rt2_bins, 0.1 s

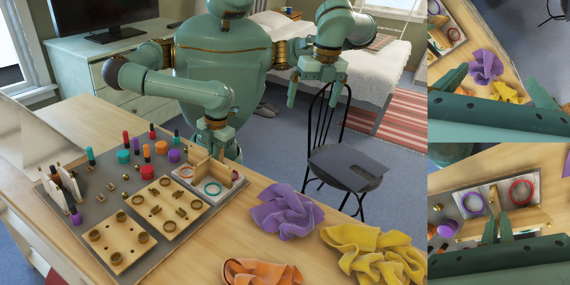R 509 -66 88, 0 0 -100, 73 69 0, 7. L 542 188 294, 0 0 -100, 0 100 0, 110. Camera 1190 -161 634, -81 11 -58, 10 99 5

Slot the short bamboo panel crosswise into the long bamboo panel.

0 128 128 128 128 128 128 204 128 128 128 128 128 128 0
